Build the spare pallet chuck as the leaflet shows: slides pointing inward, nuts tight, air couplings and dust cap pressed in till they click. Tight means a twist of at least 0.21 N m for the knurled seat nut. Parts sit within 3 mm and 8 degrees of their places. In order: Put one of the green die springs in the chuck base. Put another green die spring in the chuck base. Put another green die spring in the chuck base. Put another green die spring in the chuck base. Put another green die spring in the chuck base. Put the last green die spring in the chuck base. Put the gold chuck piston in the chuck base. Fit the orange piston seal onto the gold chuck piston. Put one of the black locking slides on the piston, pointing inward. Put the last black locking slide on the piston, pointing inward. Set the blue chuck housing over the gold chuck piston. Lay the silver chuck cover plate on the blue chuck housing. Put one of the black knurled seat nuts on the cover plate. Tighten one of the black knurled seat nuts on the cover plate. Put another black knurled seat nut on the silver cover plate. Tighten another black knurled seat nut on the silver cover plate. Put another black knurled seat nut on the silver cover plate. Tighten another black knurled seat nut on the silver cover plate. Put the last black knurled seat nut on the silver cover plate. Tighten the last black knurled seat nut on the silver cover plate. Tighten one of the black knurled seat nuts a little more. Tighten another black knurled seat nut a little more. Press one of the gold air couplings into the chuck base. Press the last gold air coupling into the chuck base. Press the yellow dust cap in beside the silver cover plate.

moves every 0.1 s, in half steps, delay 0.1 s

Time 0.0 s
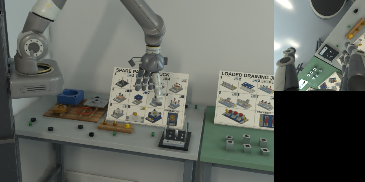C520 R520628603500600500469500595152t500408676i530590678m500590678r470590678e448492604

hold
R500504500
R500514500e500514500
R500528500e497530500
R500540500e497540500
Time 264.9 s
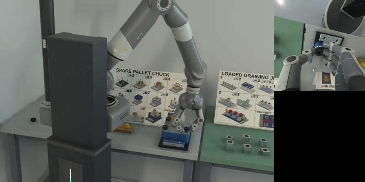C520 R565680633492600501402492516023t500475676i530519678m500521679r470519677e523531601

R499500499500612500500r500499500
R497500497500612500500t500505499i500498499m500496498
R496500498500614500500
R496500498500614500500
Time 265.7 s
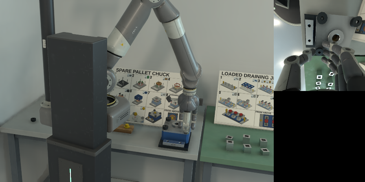C520 R565680633502600508531492595023t500476676i530518677m500522678r470519677e515527612

R496500501500608500500
R497500503500608500500
R497500503500608500500
R497500503500608500500
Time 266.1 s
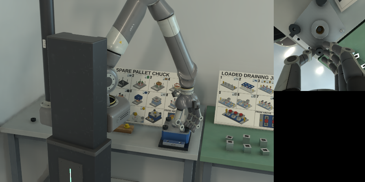C520 R565680633507600505586492550023t500476676i530517677m500523678r470519677e510527622

R498498504499612501500
R498498504499612501500m500493498r500499500
R498500504499612499500
R500500503499612499500e472530577
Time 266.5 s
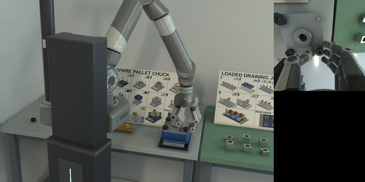C520 R565680634507600498591493459023t500477676i530517677m500523678r470518677e505530635

R500500503499614501500
R500500503500614500500
R500500500500612500500m500493498
R500500500500612500500m500492498
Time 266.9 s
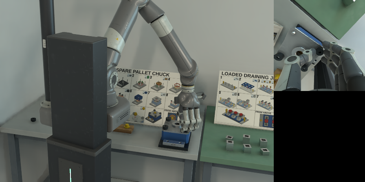C520 R565680634503600493537492407023t500477676i530517677m500523678r470518677e500537651

R501500501499612501500
R501500501500612500500
R500500500500612500500
R500500500500602500500
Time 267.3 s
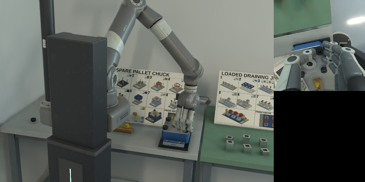C520 R565680634496600494445492417023t500477676i530517677m500523679r470518677e498547663

R500500500500588500500
R500500500500556500500t500504499
R500500500500522500500
hold
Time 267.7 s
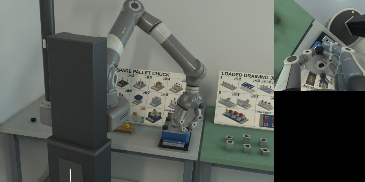C520 R565680634493600497406493467022t500476676i530517677m500522679r470518677e497555670

hold
R500500500502496496500t500503499m500496499
R501498501503494492500t500501500m500499500
R501496501503492494500t500499500i500501500m500501500r500501500
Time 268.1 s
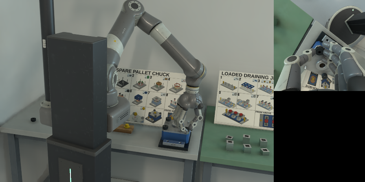C520 R566680634493600497405493468022t500476676i530517677m500522679r470518677e497554670

R500494500501488499500t500497500i500503500m500502500r500503500
R500490500500462500500t500495500i500504500m500503499r500504500
R500488500500434500500t500494500i500507500m500504499r500507500
R500492500500412500500i500507501r500507501
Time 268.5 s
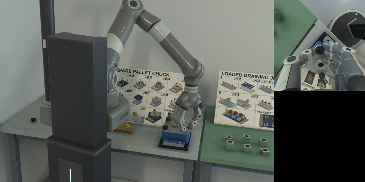C520 R566680634497600499409497459026t500475676i530519677m500525679r470519677e496551668

R499498501500396500500i500506501m500502500
R497500503500390500500
R496498501500390500500r500502500
R497498500500390500500
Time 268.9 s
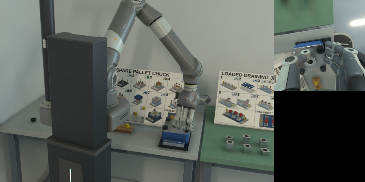C520 R565678635499600497468497405035t500470676i530526678m500528678r470526678e498541658

R497500500500392500500i500501500
R497500497500392500500
R497498497500392500500
R497498497500390500500
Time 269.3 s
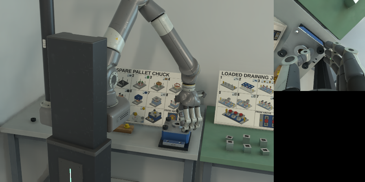C520 R565678635501600497540497408035t500470676i530527678m500528678r470527678e501534645

R497500497500390500500
R499500499500390500500
R500500497500392500500
R500500497500392500500
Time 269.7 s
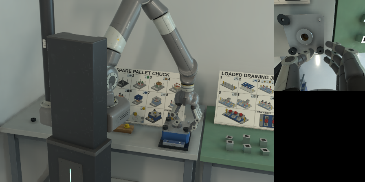C520 R564678634504600499598496479035t500470676i530528678m500528678r470527678e504529634

R500500497501390501500
R502500496501390501500
R503498497500390500500
R501498499500390500500
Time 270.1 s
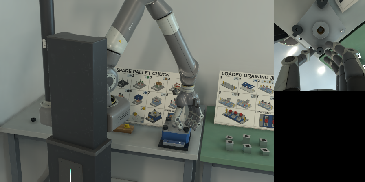C520 R564678634503600502586497550035t500470676i530528678m500528678r470527678e509527623

R501500499500392500500
R504500499500392500500
R504500499500390500500
R503502500499390501500
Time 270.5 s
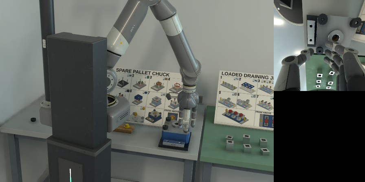C520 R565678633501600503510497599035t500470676i530528678m500528678r470527678e512526615

R501506501499394501500
R501510501501404501500
R501512501501422501500
R500508500500456500500
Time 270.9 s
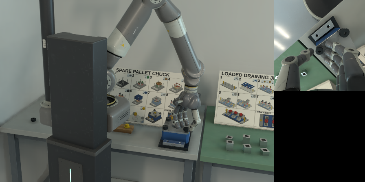C520 R566679633498600502435497576035t500470676i530528678m500528678r470528678e517528609

hold
R500500500
hold
R500500500500500500500
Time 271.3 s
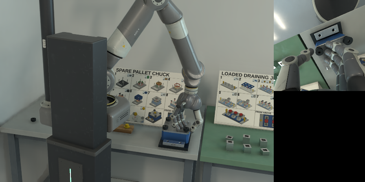C520 R566680633497600502422497562035t500470676i530528678m500528678r470528678e519529608

hold
R500500500500502500500t500506500i500495500m500494500r500495500
R500500500500504500500
R500500500500506500500i500495500
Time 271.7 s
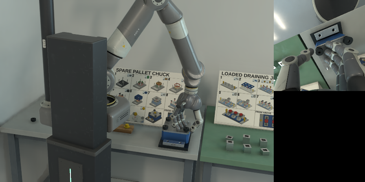C520 R566680633497600502422497562035t500470676i530528678m500528678r470527678e519529608

R500500500500508500500t500506500i500495500m500498500r500495500
R500500500500524500500t500501500i500495500m500499500r500495500
R499500499500552500500t500505498i500498499m500496498r500499499
R496500498500578500500t500510496i500497499m500493498r500498499
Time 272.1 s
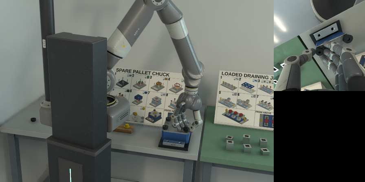C520 R566680633497600502429497570025t500476676i530521678m500524679r470521678e518529609

R497500500500598500500t500514494i500496498m500490497r500496498
R497500500500608500500
R497498500500610500500t500513496i500496499m500490498r500496499
R496498501500610500500t500511496m500489497
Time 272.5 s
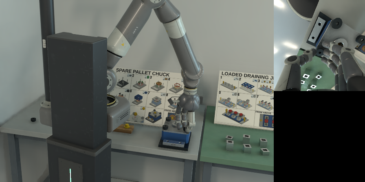C520 R565681633499600503491496600021t500479675i530517676m500523678r470517676e516528614

R497498503499610499500r500498500e477500546
R497500503499610499500t500511496i500498500m500487496r500498500
R498500504500610500500
R498498504500610500500
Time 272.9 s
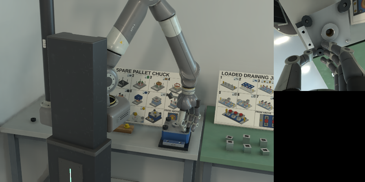C520 R565681633502600503560497580021t500480675i530515676m500524679r470515676e511528622

R498500504500608500500
R498500504500610500500
R500498503499610501500
R500500503499610501500t500509497i500501500
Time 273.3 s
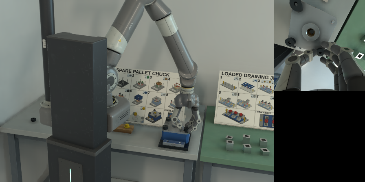C520 R564681634504600500600496497020t500480675i530513676m500524679r470514676e507529632

R500500503500610500500r500501500
R501500501500610500500t500508497m500488496
R501500501500610500500m500488497e477530561
R501500501500610500500t500507498
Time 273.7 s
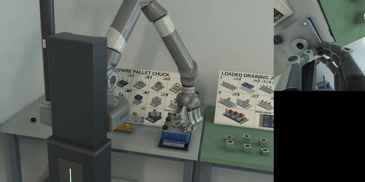C520 R565681634502600498564497423021t500480675i530514676m500524679r470514676e503533644

R500500500500610500500
R500500500500610500500
R500500500500608500500m500487496
R500500500500608500500i500501501m500489497r500501501
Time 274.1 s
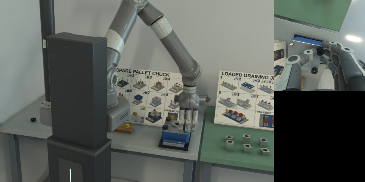C520 R566681634500600497485497401021t500480676i530514676m500524679r470515676e499541657

R500500500500610500500t500506498m500490497
R499500499501602501500i500502501
R499500499501588501500t500505498r500501500
R499500499500562500500t500504498m500491497r500501500
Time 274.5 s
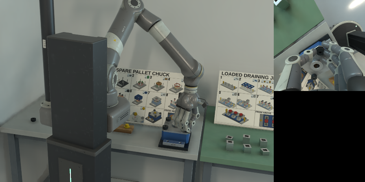C520 R566680634498600498418497443021t500479676i530515677m500524679r470516677e496551668

R499500501500528500500t500503499i500502500m500492498r500502500
R499500501
Rt500506498i500500499m500490497r500500501
Rt500508498i500498500m500489497r500498500
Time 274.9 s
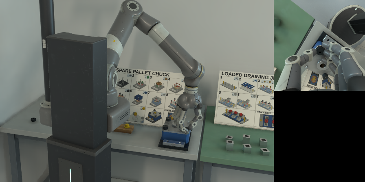C520 R566680634497600499405497469022t500479676i530517677m500524679r470517677e495555671

Rt500504499i500499500m500494499r500499500
R500500500500496500500t500499500i500501500m500501500r500500499
R499500501500492500500t500498500i500503500m500502500r500503500
R499498501499490501500t500496500i500504500m500503500r500504500
R499492499499474501500t500496500i500505501m500504500r500505501
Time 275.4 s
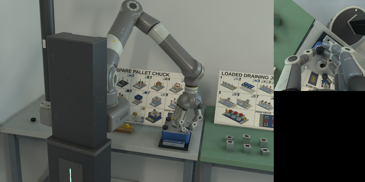C520 R566680634497600499406497466024t500478676i530517677m500525679r470517677e495555671

R500488500501446501500t500493500i500508501m500505500r500507501
R497490500501422501500i500507501m500502499r500507501
R499496501500402500500i500506501m500500499
R497498503500392500500m500498499r500504500
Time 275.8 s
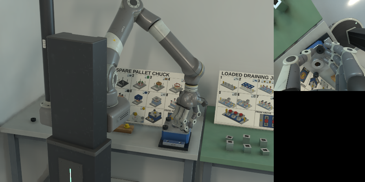C520 R566678634497600498425496434034t500472676i530524678m500529679r470524678e496549666

R497498500500390500500i500502500
R497500500500390500500
R497500500500392500500
R497500500500392500500
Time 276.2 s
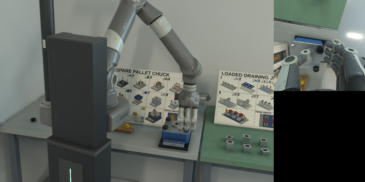C520 R565678634500600496499496400034t500470676i530527678m500528678r470527678e498539654

R496498498500390500500
R497498497500390500500
R497500497500392500500
R497500497501392501500
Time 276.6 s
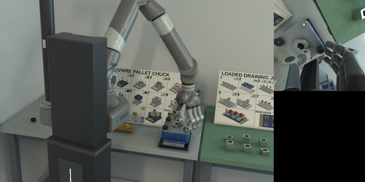C520 R565678634503600497574496433034t500470676i530527678m500528678r470528678e502532642

R500500497501390501500
R502498496500390500500
R500500497500390500500
R500500497500392500500
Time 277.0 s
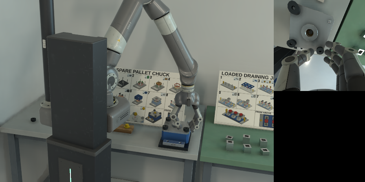C520 R565678634504600500599496511034t500470676i530527678m500528678r470528678e506528630

R503500497500392500500
R501498499501390501500
R501500499501390501500
R503500497500390500500
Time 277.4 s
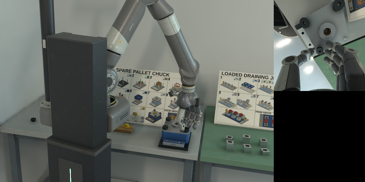C520 R565678633503600502567496575034t500470676i530528678m500528678r470528678e510527620

R504500499500390500500
R503500500500392500500
R501504501500392500500
R501508501500398500500
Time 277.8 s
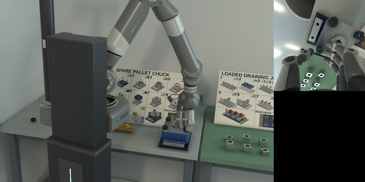C520 R565678633499600503478497598034t500470676i530528678m500528678r470528678e514527613

R503512500500410500500
R501510501500438500500
R500506500500474500500
hold
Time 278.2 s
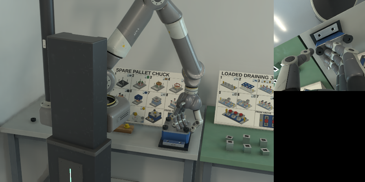C520 R566680633497600502423497564034t500470676i530528678m500528678r470528678e518529608

R500500500500500500500
hold
hold
R500498500500504500500t500506500i500495500m500495500r500496500
R500498500500506500500
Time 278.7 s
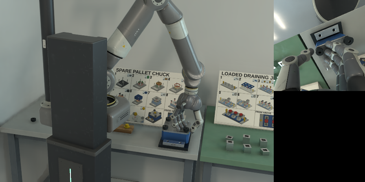C520 R566681633497600502421497562034t500470676i530528678m500528678r470528678e519529608

R500500500500508500500t500506500m500495500r500496500
R500500500500514500500t500506500i500495500m500499500r500496500
R499500499500538500500i500495500r500496500
R499500499500566500500t500501499r500496500
